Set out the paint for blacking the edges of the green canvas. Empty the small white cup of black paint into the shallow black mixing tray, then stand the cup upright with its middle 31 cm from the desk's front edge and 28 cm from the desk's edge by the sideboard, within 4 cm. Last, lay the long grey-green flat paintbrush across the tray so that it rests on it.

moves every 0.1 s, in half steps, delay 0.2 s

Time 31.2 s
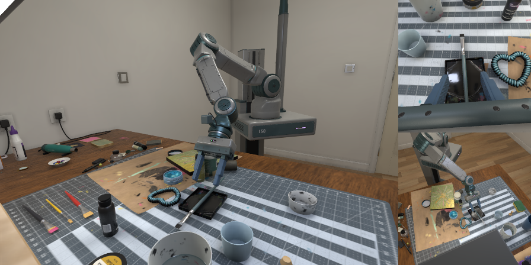C515 R503563376467576444414499550066e509460477

R512440524
R510458516
R505478507
hold
hold
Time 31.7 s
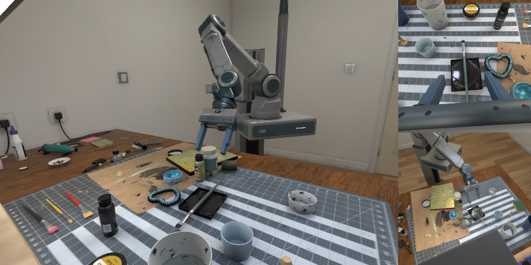C515 R507547382467576444414500550070e517447483

hold
hold
hold
hold
hold
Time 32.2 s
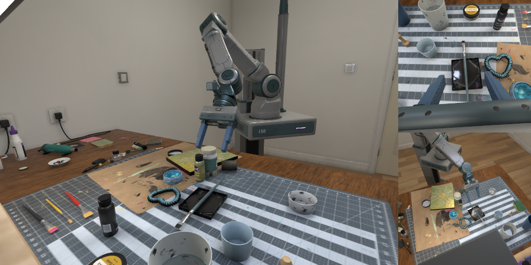C515 R507546382467576444414500550070e518446483

hold
hold
hold
hold
hold
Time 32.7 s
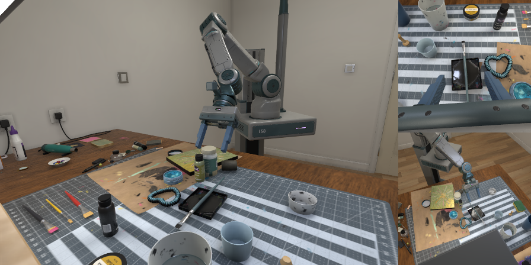C515 R507546382467576444414500550070e518446483

hold
hold
hold
hold
hold
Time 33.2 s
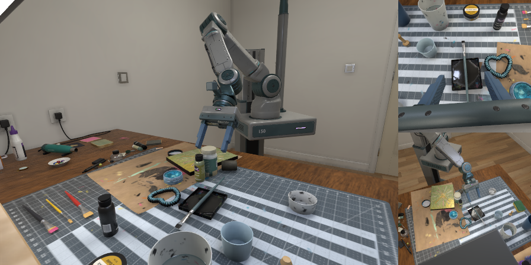C515 R507546382467576444414500550070e518446483

hold
hold
hold
hold
hold
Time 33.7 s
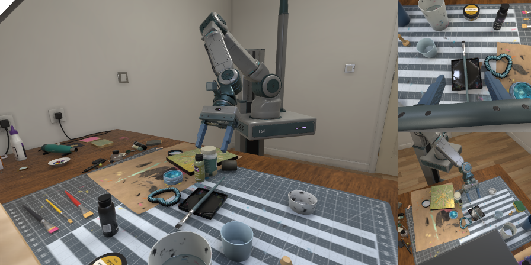C515 R507546382467576444414500550070e518446483

done
